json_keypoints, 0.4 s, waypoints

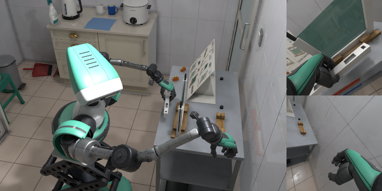R 700 -182 1118, 0 0 -100, 80 60 0, 30, tips 15 25 125, 21 69 125, 4 69 126, -13 70 121, -27 72 109. L 399 447 858, 1 -1 -100, -100 2 -1, 19, tips 16 -32 124, 21 -66 125, 4 -65 124, -12 -63 122, -27 -64 109. Base. Camera 581 -1043 2049, -17 77 -61, 98 21 -1
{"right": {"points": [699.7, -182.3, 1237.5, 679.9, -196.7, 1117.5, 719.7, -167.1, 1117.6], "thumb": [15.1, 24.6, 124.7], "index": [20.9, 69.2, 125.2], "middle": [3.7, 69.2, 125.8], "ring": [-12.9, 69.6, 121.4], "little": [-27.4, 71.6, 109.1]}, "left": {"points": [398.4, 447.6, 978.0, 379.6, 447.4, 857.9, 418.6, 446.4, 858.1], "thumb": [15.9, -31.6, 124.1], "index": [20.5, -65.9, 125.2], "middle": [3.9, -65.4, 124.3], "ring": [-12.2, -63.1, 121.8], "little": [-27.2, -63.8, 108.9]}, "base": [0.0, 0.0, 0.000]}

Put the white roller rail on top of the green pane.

{"right": {"points": [699.9, -182.7, 1237.6, 680.1, -197.0, 1117.5, 719.9, -167.5, 1117.7], "thumb": [15.1, 24.7, 124.7], "index": [20.8, 69.0, 125.8], "middle": [3.7, 68.8, 125.6], "ring": [-13.0, 69.3, 121.1], "little": [-27.3, 71.5, 109.0]}, "left": {"points": [406.5, 417.1, 1125.6, 396.6, 418.1, 1005.4, 420.8, 416.8, 1005.8], "thumb": [16.7, -49.7, 118.2], "index": [20.2, -53.9, 121.4], "middle": [4.0, -63.3, 123.7], "ring": [-11.9, -59.8, 120.8], "little": [-27.3, -63.9, 108.9]}, "base": [0.0, -0.2, 0.000]}
